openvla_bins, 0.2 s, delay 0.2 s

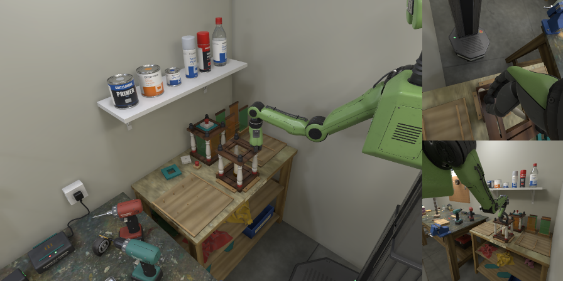R 240 20 1372, 6 34 94, 0 94 -34, 22, tips 14 27 124, 24 62 125, 6 65 125, -10 40 60. Base. Camera 1067, -5 -81 -58

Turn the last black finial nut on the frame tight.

127 128 129 134 199 178 17 128 130 127 128 127 128 128 127 128 128 128 127 128 128 128
